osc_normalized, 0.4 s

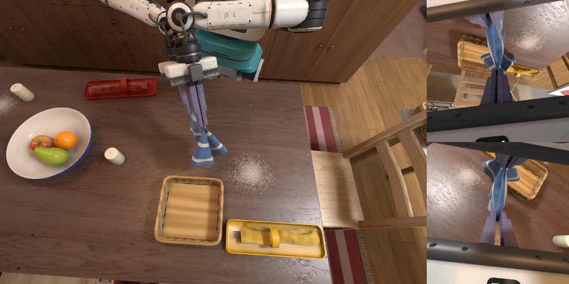R 510 23 190, 50 36 -79, 67 -73 9, 10. L 572 89 259, 49 36 -79, -68 73 -9, 3. Base. Camera 845 215 754, -41 -13 -90, -34 94 2

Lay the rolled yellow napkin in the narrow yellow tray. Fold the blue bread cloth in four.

[0.040, 0.055, -0.032, 0.143, -0.143, -0.122, 0.92, 0.016, -0.024, 0.029, 0.146, -0.142, -0.124, 1.00, 0.000, 0.000, 0.000]
